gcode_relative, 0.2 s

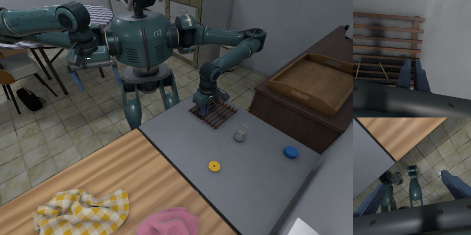R 372 -188 257, 0 0 -100, 0 -100 0, 110. L 391 205 45, 0 0 -100, 34 -94 0, 7. Base. Camera 922 -56 602, -68 17 -71, 25 97 -1

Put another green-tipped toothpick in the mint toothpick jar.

T2 G91 G1 X-2.4 Y-1.0 Z-17.0 A0.2 B0.2 C0.2 S8.7
